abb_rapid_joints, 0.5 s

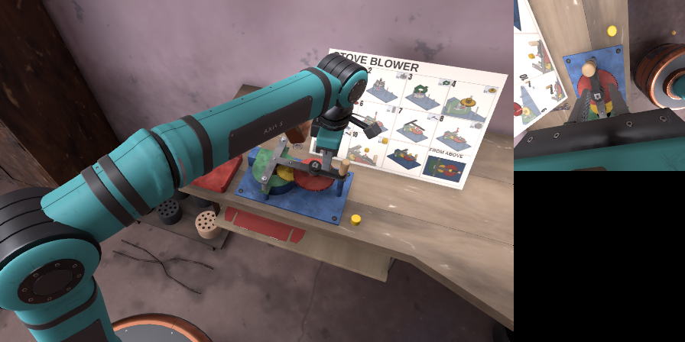R joints 12 9 90 0 81 -121, 733 -141 953, -1 0 -100, -94 -33 1, 34. Camera 235 -382 1583, 45 44 -77, 63 -78 -7
MoveAbsJ [11.8,8.9,90.0,-0.1,81.3,-120.9], vmax, fine, tool0;
g_MoveTo 33.7;

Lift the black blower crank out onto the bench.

MoveAbsJ [11.2,9.7,93.5,0.3,76.3,-117.9], vmax, fine, tool0;
g_MoveTo 0.0;
